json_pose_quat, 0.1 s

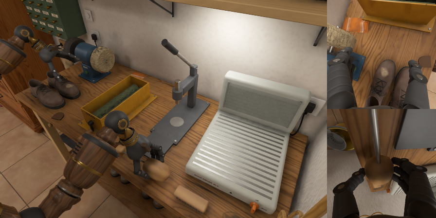R 542 -417 887, 17 -40 -90, 98 12 13, 63, tips 0 -46 145, 23 31 147, 0 35 146, -23 30 146. L 684 253 1006, 36 -42 -84, -93 -26 -27, 126, tips 0 76 145, 23 -74 147, 0 -74 147, -23 -74 147. Camera 236 -714 1550, 59 45 -67, 58 -81 -3
{"right": {"position": [0.542, -0.417, 0.887], "rotation": [0.203, 0.656, 0.721, -0.093], "gripper": 0.063, "thumb": [0.000, -0.046, 0.145], "index": [0.023, 0.031, 0.147], "middle": [0.000, 0.035, 0.146], "ring": [-0.023, 0.030, 0.146]}, "left": {"position": [0.684, 0.253, 1.006], "rotation": [0.050, 0.741, -0.608, 0.281], "gripper": 0.126, "thumb": [0.000, 0.076, 0.145], "index": [0.023, -0.074, 0.147], "middle": [0.000, -0.074, 0.147], "ring": [-0.023, -0.074, 0.147]}}

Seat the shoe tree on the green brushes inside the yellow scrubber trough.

{"right": {"position": [0.558, -0.389, 0.914], "rotation": [0.208, 0.613, 0.757, -0.082], "gripper": 0.048, "thumb": [0.000, -0.027, 0.143], "index": [0.023, 0.019, 0.145], "middle": [0.000, 0.025, 0.145], "ring": [-0.023, 0.020, 0.145]}, "left": {"position": [0.685, 0.253, 1.006]}}
